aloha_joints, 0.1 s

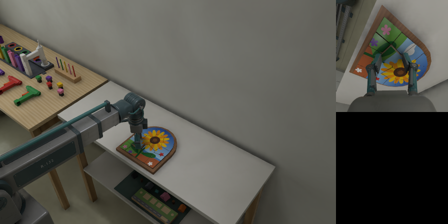R joints 5 86 71 71 0 -86 46, 649 -49 45, 0 1 -100, 77 63 1, 53. Torso joints 603. Base. Camera -45 -809 1116, 57 48 -66, 63 -78 -2
[0.084, 1.504, 0.071, 0.071, 0.005, -1.502, 0.802, 0.55, 0.603, 0.000, 0.000, 0.000]

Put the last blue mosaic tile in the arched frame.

[0.080, 1.492, 0.072, 0.072, -0.005, -1.497, 0.798, 0.50, 0.603, 0.000, 0.000, 0.000]
